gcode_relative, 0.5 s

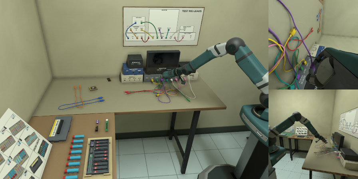R 473 -581 931, -9 -76 -64, 99 -14 2, 7, tips 19 31 107, 18 61 108, 7 45 63. Base. Camera 901 759 1633, -11 -85 -51, -99 11 2

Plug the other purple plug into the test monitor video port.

G91 G1 X12.9 Y-65.8 Z13.5 A4.4 B2.7 C-2.5 S0.0
M100 (thumb) -1.0 3.0 -1.1
M100 (index) -0.2 -2.8 -0.9
M100 (base) 0.3 0.0 0.0
